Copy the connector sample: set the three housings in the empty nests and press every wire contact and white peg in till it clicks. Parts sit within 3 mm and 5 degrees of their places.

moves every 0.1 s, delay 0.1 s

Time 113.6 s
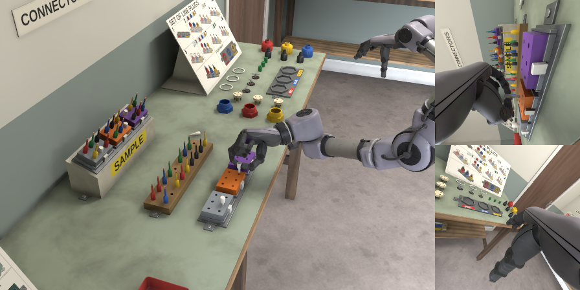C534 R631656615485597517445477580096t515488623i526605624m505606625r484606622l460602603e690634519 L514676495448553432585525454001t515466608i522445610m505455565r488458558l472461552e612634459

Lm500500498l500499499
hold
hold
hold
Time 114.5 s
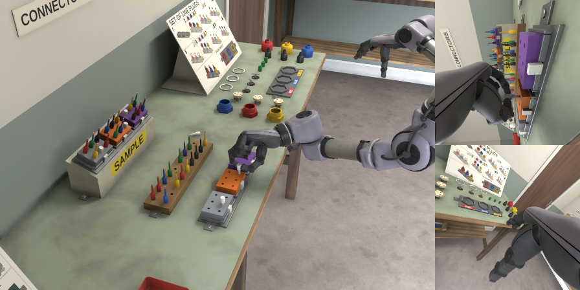C534 R631656615485597517445477580096t515488623i526605624m505606625r484606622l460602603e690634519 L514678495448553432585525454000t515466608i522445610m505455563r488457556l472460551e611634459

hold
L500501500
hold
hold
L500501500
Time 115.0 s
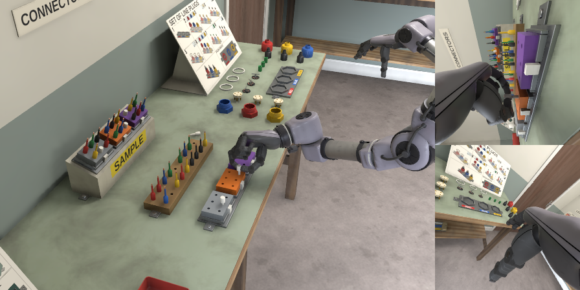C534 R631656615485597517445477580096t515488623i526605624m505606625r484606622l460602603e690634519 L514678495448553432585525454000t515466608i522445610m505455563r488457556l472460551e611634459

L500502500
L500503500
L500504499
L500505499
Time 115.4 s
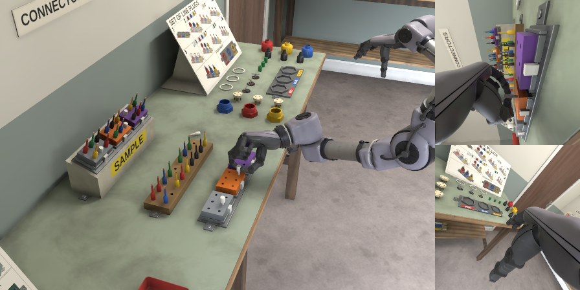C534 R631656615485597517445477580096t515488623i526605624m505606625r484606622l460602603e690634519 L514679495448553432585525454000t514465608i522445610m505455563r488457556l472460551e611634459

L501506499t504488494i499511494
L501505500t505486493i499513493
Lt505484491i499514491
Lt505482490i499516490
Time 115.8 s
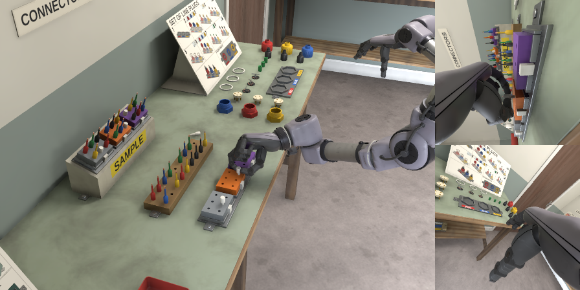C534 R631656615485597517445477580096t515488623i526605624m505606625r484606622l460602603e690634519 L514680495448553432585525454000t514465608i522445610m505455563r488457556l472460551e611634460

Lt506480489i499517488
Lt504484492i499514491
Lt502494497i500505497
Lt500501500i500499500
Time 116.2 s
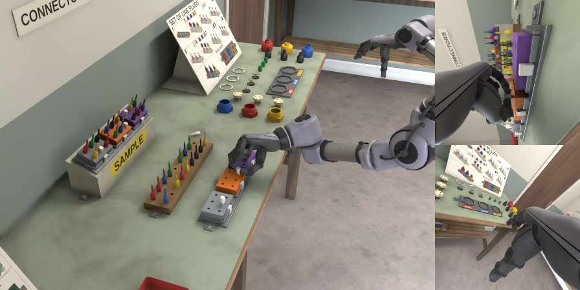C534 R631656615485597517445477580096t515488623i526605624m505606625r484606622l460602603e690634519 L514680495448553432585525454000t514465608i522445610m505455563r488457556l472460551e610634460

hold
Lt500501500i500499500
L500500499t500501500i500499500
Lt500504500i500497500
Lt501506500i501493500m500501503r500501503l500501502
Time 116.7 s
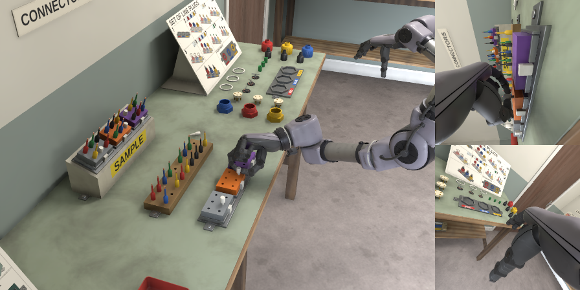C534 R631656615485597517445477580096t515488623i526605624m505606625r484606622l460602603e690634519 L514681495448553433585525454003t514467608i522443610m505455563r488457556l472460551e611634460

Lm500501506r500501505l500501504
Lt501501500i500496500r500501505l500501504
Lt501498500m500500506r500501506l500501505
Li500501500m500500506r500501505l500501504
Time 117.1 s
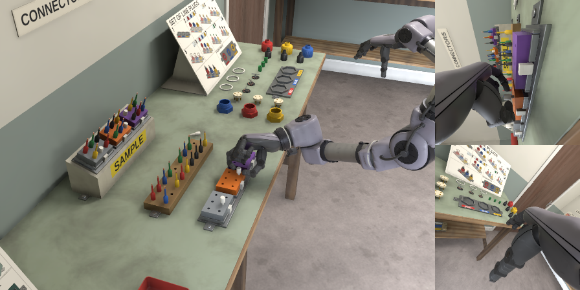C534 R631656615485597517445477580096t515488623i526605624m505606625r484606622l460602603e690634519 L514681495448553432585525454010t515472608i522437610m505456568r488458561l473461555e610634459

Lr500501504l500501504
Lm500500503r500501502l500501502
hold
L500498500t500502500i500498500
L500490500i500497500
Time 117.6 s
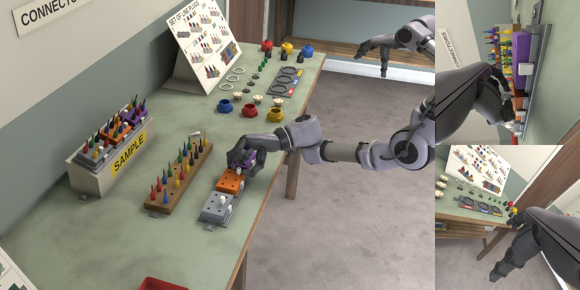C534 R631656615485597517445477580096t515488623i526605624m505606625r484606622l460602603e690634519 L514681495448553432585525454008t515470608i522438610m505456574r489460566l473462559e610634459

L500481500
L500473500t500501500
L500471500
L500481500
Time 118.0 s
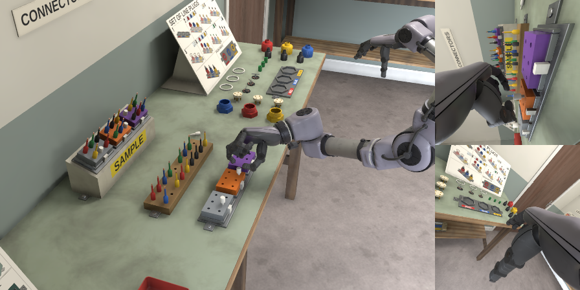C534 R631656615485597517445477580096t515488623i526605624m505606625r484606622l460602603e690634519 L514674495448553433585525454011t515472608i523435610m505456574r489460566l473462559e612634458

L500493500
hold
hold
B502499500
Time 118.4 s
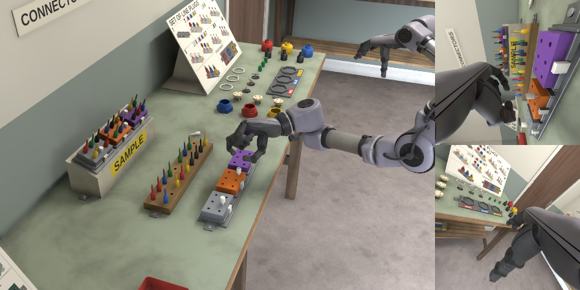C534 R631656615485597517445477580096t515488623i526605624m505606625r484606622l460602603e690634519 L514669495448553433585525454011t515472608i523435610m505456574r489460566l473462559e613635458

B506495502
B512490504
B518484506
B524479508
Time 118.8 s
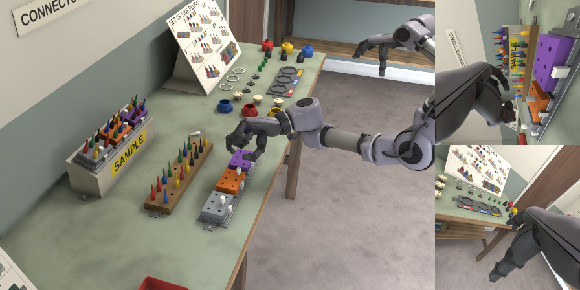C534 R630656618485597517444477580096t515488623i526605624m505606625r484606622l460602603e689634521 L513669498449553432586525455011t515472608i523435610m505456574r489460566l473462559e613635460

B530475510
B536471512
B541466514
B545462516
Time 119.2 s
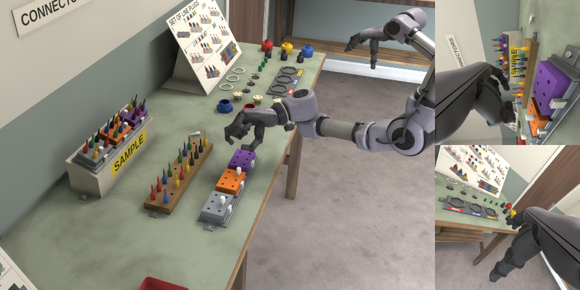C534 R626656633484597517442477578096t515488623i526605624m505606625r484606622l460602603e688634537 L513669510451553431587525457011t515472608i523435610m505456574r489460566l473462559e613635474

L501500502 B549459517
B553457518
B556454519
B557453519
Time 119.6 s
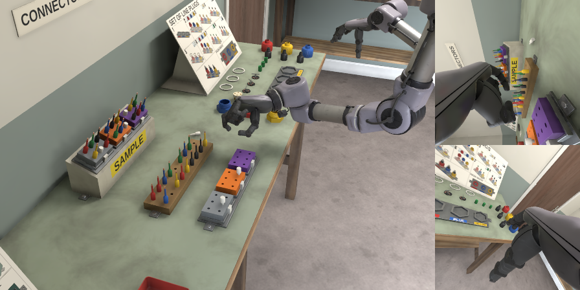C534 R618656658484597516438477575096t515488623i526605624m505606625r484606622l460602603e685634563 L511669528454553428589525462011t515472608i523435610m505456574r489460566l473462559e613635496

B558452519
B559452520
B559451520
B556453519
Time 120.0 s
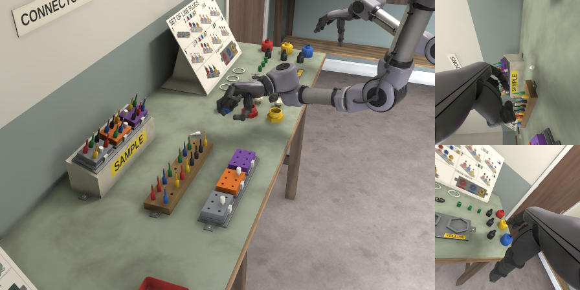C534 R607656686483597515434477571096t515488623i526605624m505606625r484606622l460602603e679634595 L508669551458553426591525467011t515472608i523435610m505456574r489460566l473462559e612635524

B556454519
B554456519
B551458517
B547460516
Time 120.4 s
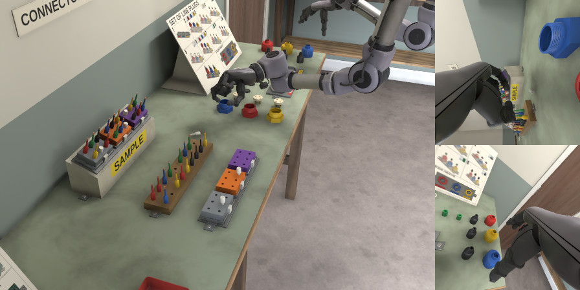C534 R595655711482597514430477568096t515488623i526605624m505606625r484606622l460602603e672634625 L503669571462553424593525472011t515472608i523435610m505456574r489460566l473462559e609635550

B542465514
B537469513
B532473511
B526478509
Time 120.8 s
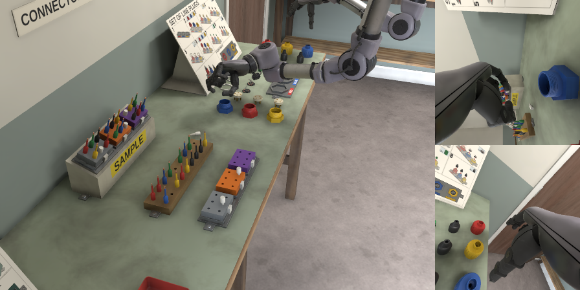C534 R586655730481597514427477565096t515488623i526605624m505606625r484606622l460602603e666634648 L499669587465553422594525476011t515472608i523435610m505456574r489460566l473462559e605635571

B521483507
B514489505
B508494503
hold
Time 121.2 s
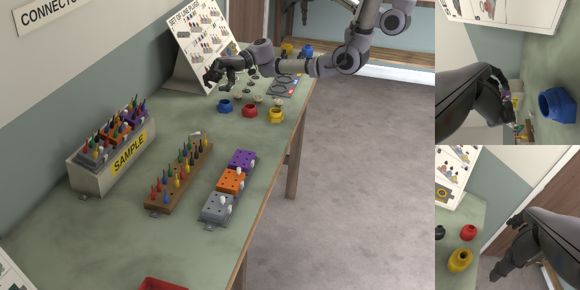C534 R581655739481597513426477564096t515488623i526605624m505606625r484606622l460602603e662634660 L497669594467553422594525477011t515472608i523435610m505456574r489460566l473462559e603635581

hold
hold
hold
hold
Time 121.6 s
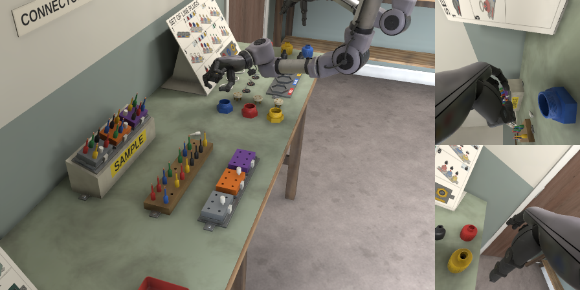C534 R581656738481597513426477564096t515488623i526605624m505606625r484606622l460602603e661634660 L497669593467553422594525477011t515472608i523435610m505456574r489460566l473462559e603635582

L499499498504497501500
L497499495509494503500
L494501491515490505500
L493504489519487507500
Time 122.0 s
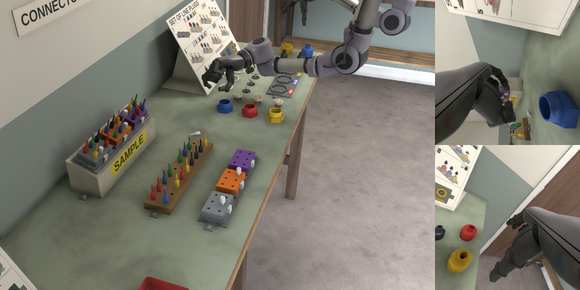C534 R581656739481597513426477564096t515488623i526605624m505606625r484606622l460602603e662634660 L497669592470558425594529485011t515472608i523435610m505456574r489460566l473462559e602634582

L493506488521485508500
L493507488521484508500
L492507487521483508500
L493507488521483509500
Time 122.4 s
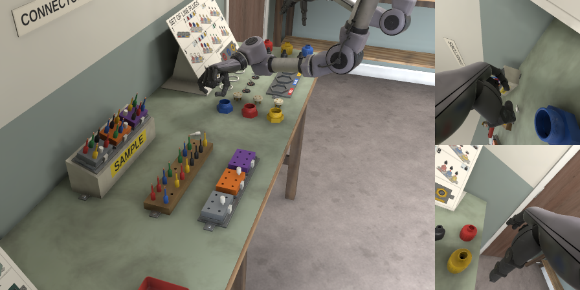C534 R581656739481597513426477563096t515488623i526605624m505606625r484606622l460602603e662634660 L494672588477576439590540515011t515472608i523435610m505456574r489460566l473462559e598634580

L493507488520482509500
L493507487519482509500
L493506487519481510500
L493506487519480510500
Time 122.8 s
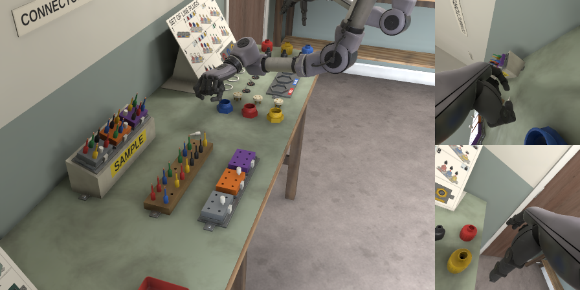C534 R581656739481597513426477563096t515488623i526605624m505606625r484606622l460602603e662634660 L491676583479588457577542549011t515472608i523435610m505456574r489460566l473462559e593633579

L494506487518480510500
L494505486516480510500
L494505485516479510500
L494504486516478510500
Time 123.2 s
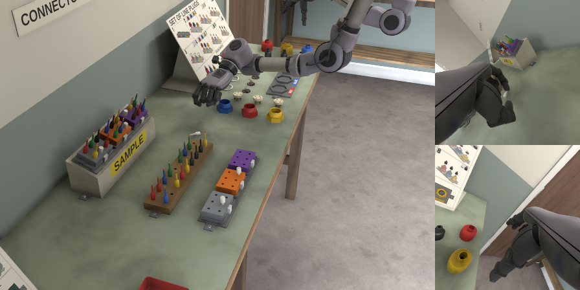C534 R581656739481597513426477563096t515488623i526605624m505606625r484606622l460602603e662634660 L488678578476593474552535578011t515472608i523435610m505456574r489460566l473462559e588632577

L495504486515478510500
L496504485514477511500
L497504484513476511500
L497504484512476511500
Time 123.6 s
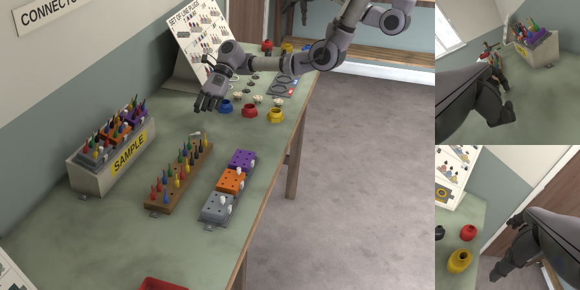C534 R581656739481597513426477563096t515488623i526605624m505606625r484606622l460602603e662634660 L486680572468593485520522595011t515472608i523435610m505456574r489460566l473462559e583630576

L498504484512476510500
L498503484511476510500
L499503483510475510500
L500504484509475510500
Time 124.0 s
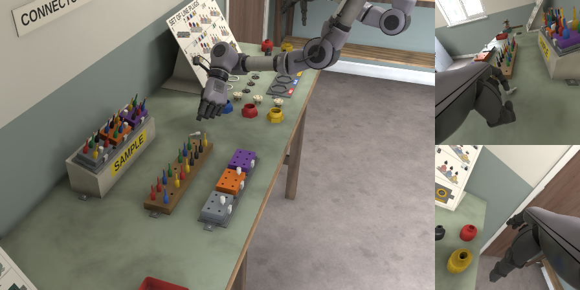C534 R581656739481597513426477564096t515488623i526605624m505606625r484606622l460602603e662634660 L485681566459590487484506598011t515472608i523435610m505456574r489460566l473462559e578628574

L501504484508475510500
L502504485507477509500
L502507489504483506500
L502509493503489504500
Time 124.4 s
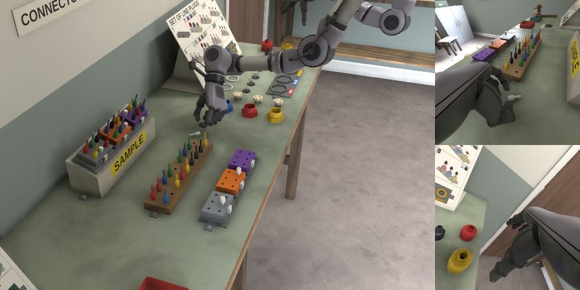C534 R581656739481597513426477563096t515488623i526605624m505606625r484606622l460602603e662634660 L485683559452586482452492587011t515472608i523435610m505456574r489460566l473462559e574626573

L501507498501495501500
L501503499500498500500
hold
hold
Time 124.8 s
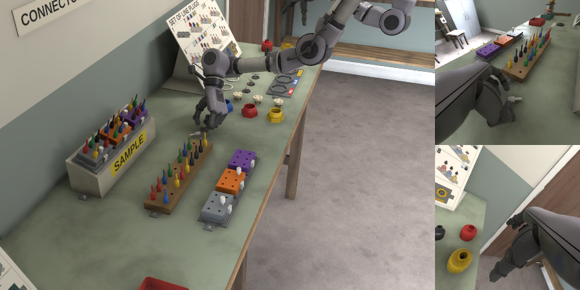C534 R581656739481597513426477564096t515488623i526605624m505606625r484606622l460602603e662634660 L486685558451585479446490584011t515472608i523435610m505456574r489460566l473462559e572625573

L498502498
L496504496500501500500
L495504495501502500500
L496505496
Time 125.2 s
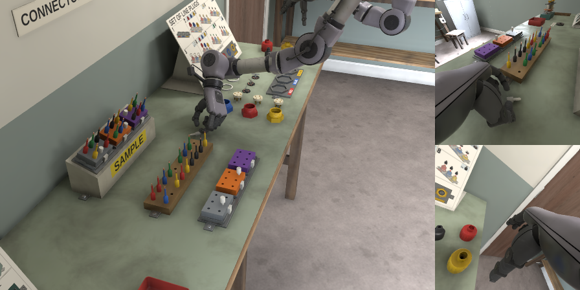C534 R581656739481597513426477563096t515488623i526605624m505606625r484606622l460602603e661634660 L485686557451585480447490584011t515472608i523435610m505456574r489460566l473462559e571625574

L498510497500501500500
L499514499
L500513501
L501507500
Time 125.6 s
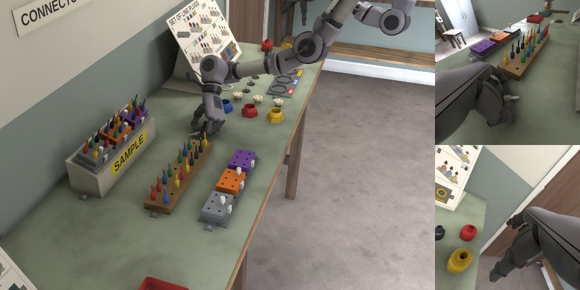C534 R581656739481597513426477563096t515488623i526605624m505606625r484606622l460602603e661634660 L484691556451585481448489585011t515472608i523435610m505456574r489460566l473462559e570624574

hold
hold
Lr500500501
L500501500
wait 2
Lt500499500i500502500
Lt500495500i499505500
hold
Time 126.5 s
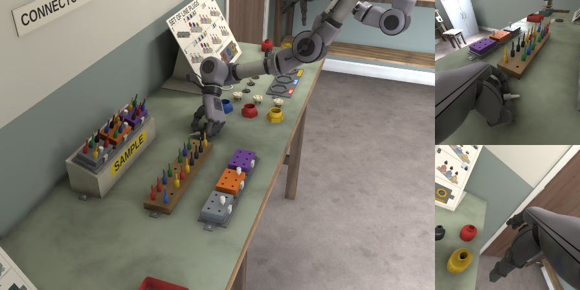C534 R581656739481597513426477564096t515488623i526605624m505606625r484606622l460602603e662634660 L484692556451585480448489585011t515472608i523435610m505456574r489460566l473462559e570624575

Li500505500
Li500505500
Li500505500
Lt500498500i500505500
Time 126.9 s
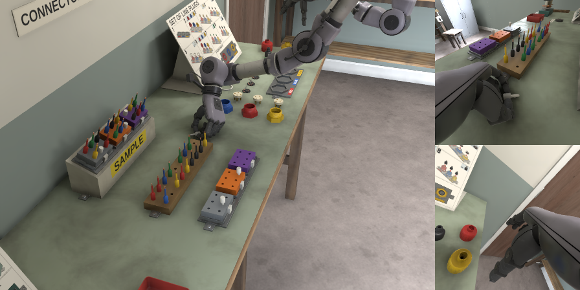C534 R581656739481597513426477564096t515488623i526605624m505606625r484606622l460602603e662634660 L484692556451585481448489585004t516467608i522441610m505456574r489460567l473462559e570624575

Lt500501500i500501499
Lt500498499i500503498m500500499r500500498l500500499
Lt501495497i500505496m500500497r500500497l500500497
Lt501493497i500507496
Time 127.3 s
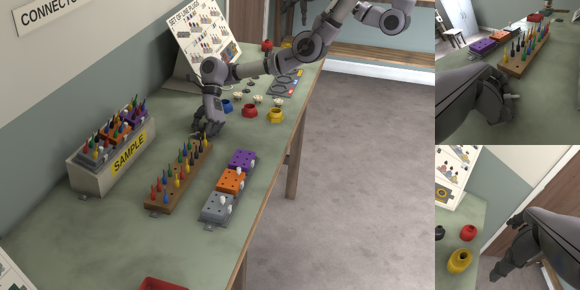C534 R581656739481597513426477563096t515488623i526605624m505606625r484606622l460602603e662634660 L484692556451585481448489585003t516468608i522444609m505456574r489460566l473462559e570624575

Lm500500497r500500497
Lt501492498i500507497m500500497r500500497l500500498
Lt501493498i500506498m500500497l500500498
Lt501495499i500504499m500500497r500500497l500500498
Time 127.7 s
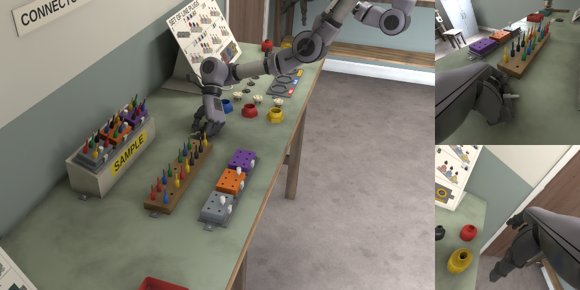C534 R581656739481597513426477563096t515488623i526605624m505606625r484606622l460602603e661634660 L484692556451585481448489585001t516466607i522445608m505456570r489460562l473462556e570624575

L500500500t501494498i500506497m500500497l500499498
L500495500t501493497i500507496m500500497r500499497l500499498
L500488500t501494498m500500497r500499497l500499498
L500477500t501496499i500504498m500500497l500499498
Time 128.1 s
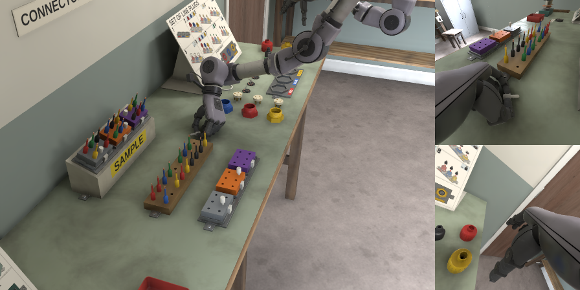C534 R581656739481597513426477564096t515488623i526605624m505606625r484606622l460602603e661634660 L484691556451585481448489585001t515466608i522445609m505456566r489460559l473462553e570624575

L501468498500501500500t501497499i500503499m500499498r500499498
L504461490497505498500m500499500r500499500
L507459480493511496500t501496498i500504498m500499500r500499500
L511468472489517492500t501495498i500505497r500499500l500499500
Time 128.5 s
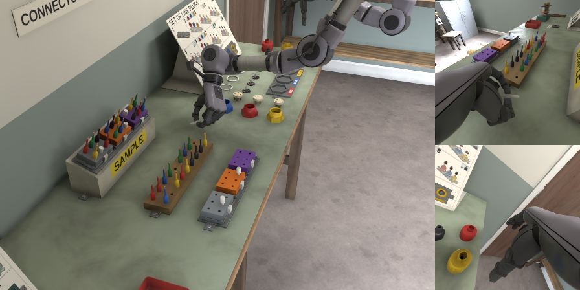C534 R581655739481597513426477563096t515488623i526605624m505606625r484606622l460602603e662634660 L484679555451585481450491586001t515466608i522445610m505456563r488458557l472461552e573625568

L512478466485521490500t501494498i500506497m500500499r500499499
L513487465483523489500t501493497i499507496l500499499
L512491468483523489500t501492497
L511495471483522488500
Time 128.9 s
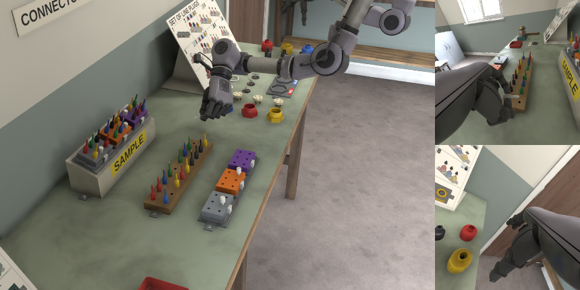C534 R581656739481597513426477563096t515488623i526605624m505606625r484606622l460602603e662634660 L490668541457587477480516597001t515466608i522445609m505455563r488457556l472460551e584625549

L509496474483521487500t502491497i499508496
L509497475483520487500
L509497477483520487500
L510499479482520487500
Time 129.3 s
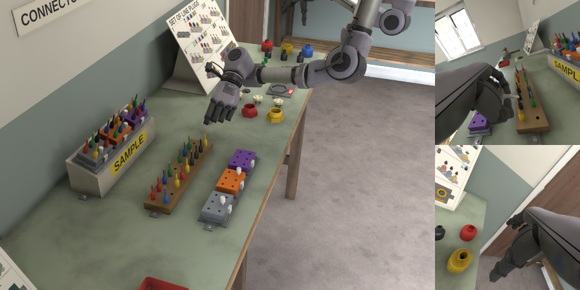C534 R581656739481597513426477563096t515488623i526605624m505606625r484606622l460602603e662634660 L494667531465588469510537592001t515466608i522445610m505455563r488457556l472460551e589623540

L509499481482520486500
L509500483482520486500
L509500484482519486500
L510501485482519485500
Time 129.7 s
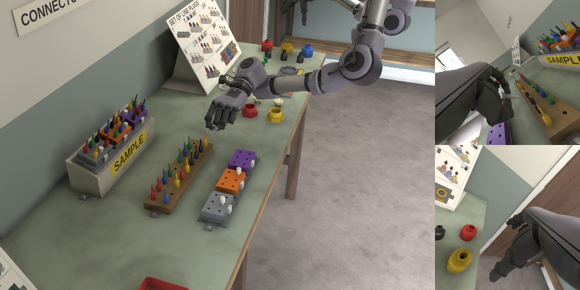C534 R581656739481597513426477563096t515488623i526605624m505606625r484606622l460602603e662634660 L498666522471585456543553573001t515466608i522445610m505455563r488457556l472460551e595619530

L509502486482519485500
L509503488482518485500
L510503489482518485500
L511504489481518485500
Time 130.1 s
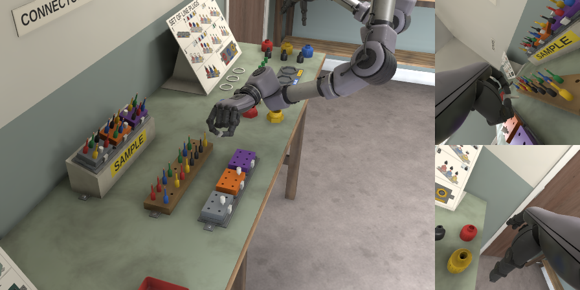C534 R581656739481597513426477563096t515488623i526605624m505606625r484606622l460602603e662634660 L502666516475577442571556544001t515466608i522445610m505455563r488457556l472460551e601614521

L511505489481519485500t502494497i499506497
L511507490481518484500t502496498i500504498
L511508491482517484500m500500501r500500501l500501501
L511510492483517485500r500501501
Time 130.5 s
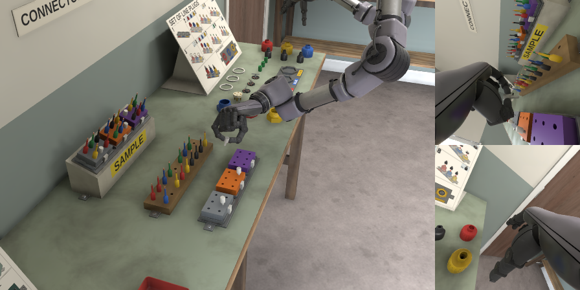C534 R581656738481597513426477564096t515488623i526605624m505606625r484606622l460602603e662634660 L507668511474565429589545508001t515466608i522445610m505455563r488457556l472460551e605608515

L511511493484516486500m500500502l500501502
L509515496488512490500
L506517498493507494500
L503514500
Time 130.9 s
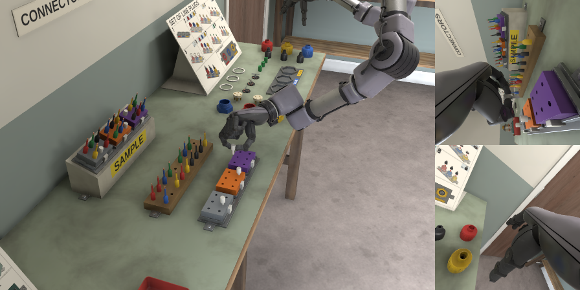C534 R581656738481597513426477564096t515488623i526605624m505606625r484606622l460602603e662634660 L511672508469553421595526481001t515466608i522445610m505455565r488458557l472461552e608605512

L501508500
hold
hold
hold
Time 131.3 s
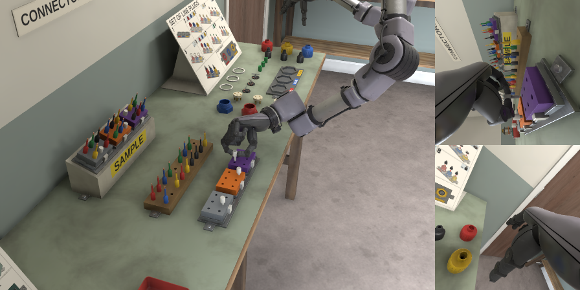C534 R581656739481597513426477564096t515488623i526605624m505606625r484606622l460602603e661634660 L511676508469552421595523478001t515466608i522445610m505455565r488458557l472461553e609607514

L499501500t502493497i500506497r500500501
L499503501t502490495i499508495
L499503501m500500499r500499499l500499499
Lt502489495i499509495m500500498
hold
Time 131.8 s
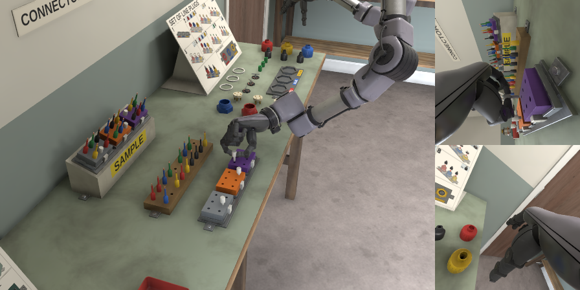C534 R581656739481597513426477563096t515488623i526605624m505606625r484606622l460602603e661634660 L511677509468553421595523478001t515466608i522445610m505455565r488458558l472460552e609608514

hold
hold
hold
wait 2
L501501500
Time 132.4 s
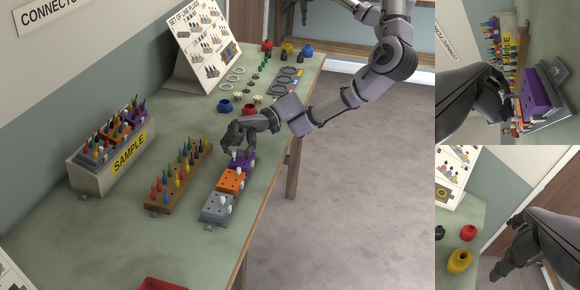C534 R581656739481597513426477564096t515488623i526605624m505606625r484606622l460602603e661634660 L511677509469553421595523478001t515466608i522445610m505455563r488457556l472460552e609608514

L501503500
L500505500
L500505500
L500503500
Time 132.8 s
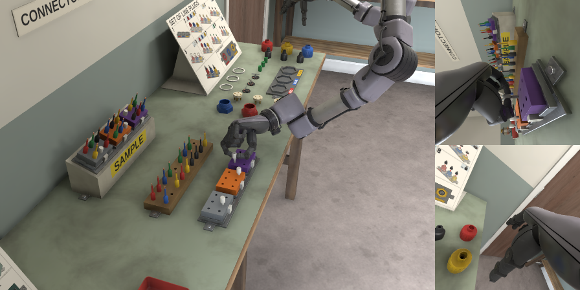C534 R581656739481597513426477564096t515488623i526605624m505606625r484606622l460602603e661634660 L511678508469553421595523478001t515466608i522445610m505455563r488457556l472460552e609609515

hold
hold
L500501500
L500502500
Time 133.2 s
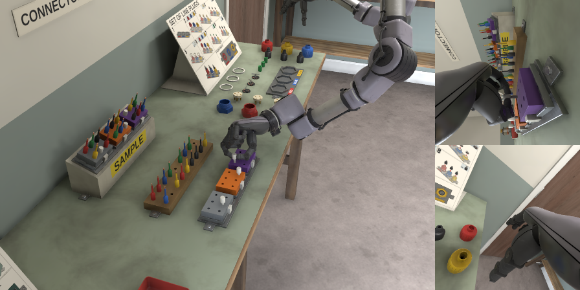C534 R581656739481597513426477564096t515488623i526605624m505606625r484606622l460602603e661634660 L511679508469553421595523478000t515466608i522445610m505455563r488457556l472460552e609609515

L500504500
L500505500
L501506500t504488494i499511494r500500499l500500499
L501506500t505486493i499513493
